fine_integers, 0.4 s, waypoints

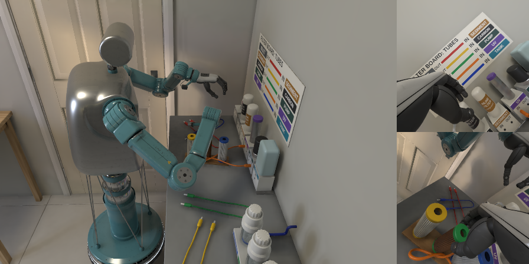R 444 -144 130, 0 -1 -100, 42 91 -1, 36, tips 15 21 124, 21 73 125, 4 71 125. L 550 -3 282, 52 -20 -83, -77 30 -56, 27, tips 15 -25 125, 21 -67 125, 4 -68 125. Base. Camera 46 -1133 928, 27 77 -58, 95 -31 3
44386,-14394,13004,6724,30660,-94,3588,1503,2131,12412,2108,7302,12522,371,7136,12511,54958,-326,28222,-15331,22494,-6879,2716,1476,-2549,12466,2105,-6732,12508,423,-6798,12537,0,0,0

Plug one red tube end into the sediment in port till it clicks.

44319,-14641,13011,6726,30659,-98,2062,1692,4523,11712,2085,5564,12105,392,6259,12243,54957,-328,28223,-15331,22494,-6880,2705,1488,-2538,12469,2103,-6754,12513,427,-6746,12546,3,-1,0
